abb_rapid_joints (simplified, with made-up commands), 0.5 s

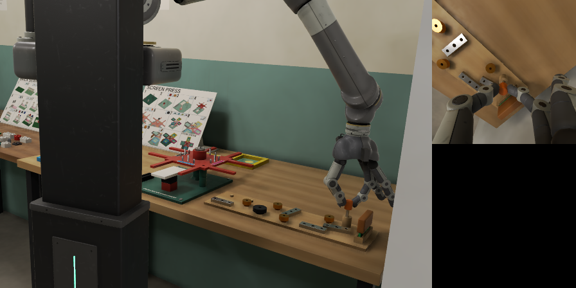R joints 45 69 -30 90 41 42 -49, 288 -531 887, 0 0 -100, 43 -90 1, 13, tips 0 -21 175, 30 106 172, 0 15 178, -30 109 169. Torso joints 974. Base. Camera -848 -532 1267, 92 31 -22, 33 -94 5
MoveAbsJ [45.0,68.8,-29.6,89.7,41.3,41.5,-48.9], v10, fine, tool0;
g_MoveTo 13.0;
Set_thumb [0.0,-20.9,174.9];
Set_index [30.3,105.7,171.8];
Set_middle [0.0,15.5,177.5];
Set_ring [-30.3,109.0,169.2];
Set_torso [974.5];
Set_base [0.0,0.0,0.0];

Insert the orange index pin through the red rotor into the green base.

MoveAbsJ [44.5,67.2,-30.3,90.7,40.1,42.7,-48.7], v40, fine, tool0;
g_MoveTo 0.0;
Set_thumb [0.0,-4.4,168.2];
Set_index [30.3,108.3,170.3];
Set_middle [0.0,-9.3,165.7];
Set_ring [-30.3,99.1,174.9];
